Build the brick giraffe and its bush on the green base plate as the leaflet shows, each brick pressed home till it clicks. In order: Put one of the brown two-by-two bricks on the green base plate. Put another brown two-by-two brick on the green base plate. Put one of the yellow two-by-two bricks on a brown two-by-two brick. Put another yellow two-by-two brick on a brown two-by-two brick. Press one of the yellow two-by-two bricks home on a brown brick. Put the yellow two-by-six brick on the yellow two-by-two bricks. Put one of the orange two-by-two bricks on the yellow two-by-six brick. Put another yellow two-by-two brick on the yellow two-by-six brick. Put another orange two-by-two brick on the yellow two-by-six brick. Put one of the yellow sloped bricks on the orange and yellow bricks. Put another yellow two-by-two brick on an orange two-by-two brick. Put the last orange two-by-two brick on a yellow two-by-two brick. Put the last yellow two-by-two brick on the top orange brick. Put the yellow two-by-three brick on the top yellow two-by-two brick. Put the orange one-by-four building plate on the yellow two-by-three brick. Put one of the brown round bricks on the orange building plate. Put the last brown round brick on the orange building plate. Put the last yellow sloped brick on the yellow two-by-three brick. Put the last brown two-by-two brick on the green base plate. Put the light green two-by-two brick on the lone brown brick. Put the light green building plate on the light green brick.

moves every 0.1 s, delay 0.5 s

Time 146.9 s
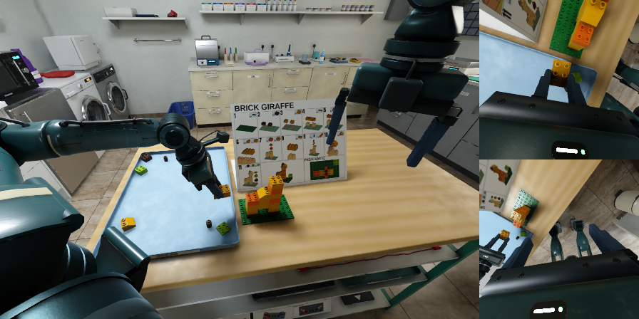C536 R552545315500600500585500447110e591502253 L487593343536593509523500403031e396539316

L545485501500503499500e543481517
L534500501e532491512
L522512501
L510513501
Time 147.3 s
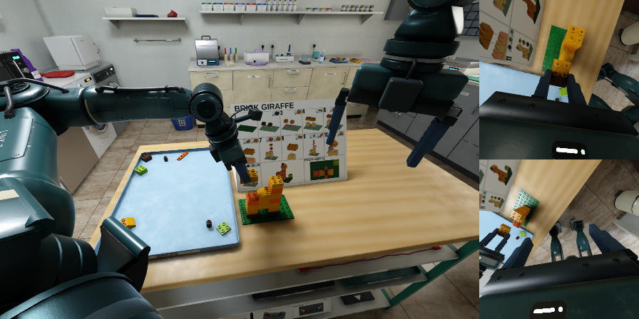C536 R552545315500600500585500447110e591502252 L507579344536593507518500402031e413529328

L503507500
hold
L499501500
hold
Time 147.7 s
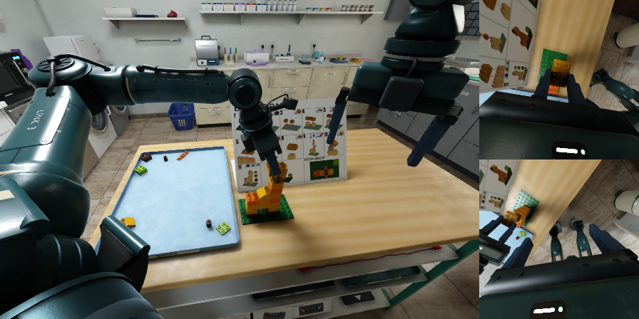C536 R552545315500600500585500447110e591502252 L521577344537593506516500401031e425524333

hold
L500501499500501501500
L500502499
L500503499500501500500
L500503500
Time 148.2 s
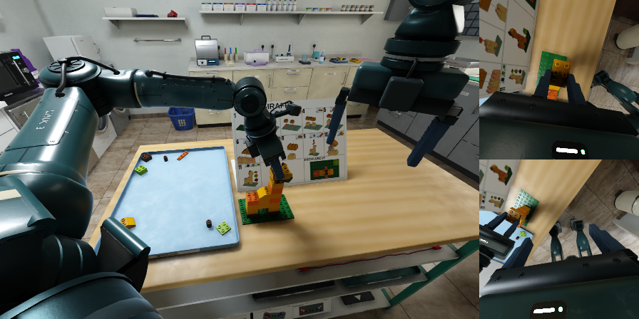C536 R552545315500600500585500447110e591502252 L523579344537593506516500401031e428524334

L500503500
L500503500
L501508500
L501512500500500501500
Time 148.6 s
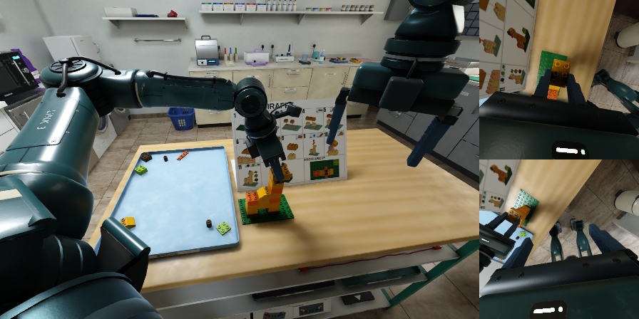C536 R552545315500600500585500447110e591502252 L523580344537593506515500401031e428525334

L501513500
hold
L500508500
L499504500
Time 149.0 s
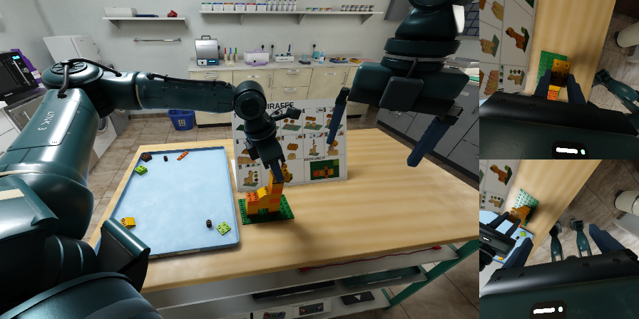C536 R552545315500600500585500447110e591502252 L523581344537593506515500401031e428525335

L499503500500500500500
hold
hold
hold
